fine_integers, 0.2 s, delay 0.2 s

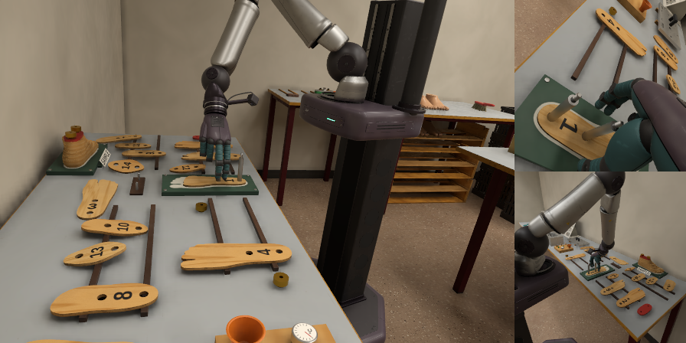R 458 38 52, 2 0 -100, 28 96 1, 67, tips 15 6 124, 24 88 126, 6 88 126, -10 40 66, -22 39 59. Base. Camera 798 830 378, -46 -81 -35, -88 46 10
45808,3826,5159,4469,30916,55,6725,1507,592,12436,2412,8827,12575,642,8808,12575,-1017,4046,6570,-2175,3945,5904,0,0,0

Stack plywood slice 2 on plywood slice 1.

43729,-2618,13052,4268,30976,28,6991,1518,432,12428,2408,8935,12567,638,8930,12570,-1018,4045,6578,-2152,3948,5912,-2,0,0
